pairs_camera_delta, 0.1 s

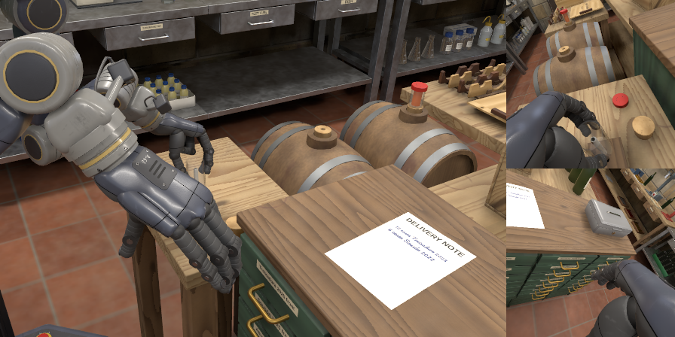R -82 96 573, -3 84 54, 98 14 -16, 96, tips 15 -12 123, 21 106 124, 4 106 125, -13 107 122, -28 104 102. L -118 5 1083, 20 93 31, -73 35 -58, 30, tips 15 -22 124, 24 -67 125, 6 -67 125, -10 -43 56, -22 -42 51. Base. Camera 714, 3 -84 -54

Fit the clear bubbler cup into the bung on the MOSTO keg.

R: position x=+0 y=+0 z=+0 rotation rx=-0.1 ry=+0.0 rz=+0.0 | L: position x=+27 y=-21 z=+17 rotation rx=-0.3 ry=-2.7 rz=-1.4 grip=-15 thumb thumb_x=+2 thumb_y=-26 thumb_z=-7 index index_x=-3 index_y=+14 index_z=-4 middle middle_x=+0 middle_y=+12 middle_z=-4 ring ring_x=+0 ring_y=+0 ring_z=+0 little little_x=+0 little_y=+0 little_z=+0 | base forward=+0 left=+0 turn_left=+0.0
